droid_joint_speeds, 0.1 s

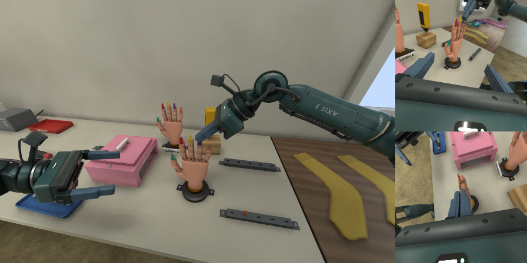R joints 89 39 -72 105 -75 63 -15, 461 -12 244, 12 70 -71, 98 -18 -1, 1. L joints 86 93 -98 124 -15 39 -90, 381 209 199, 30 -93 -22, -95 -31 0, 110. Torso joints 266. Base. Camera 119 -1 476, 85 -1 -53, -1 -100 0

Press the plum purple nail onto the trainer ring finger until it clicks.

[0.00, -0.01, 0.00, -0.01, 0.00, 0.00, 0.00, 0.87, 0.00, 0.00, 0.00, -0.01, 0.01, 0.00, -0.01, 0.00, 0.001, 0.000, 0.000, 0.00]
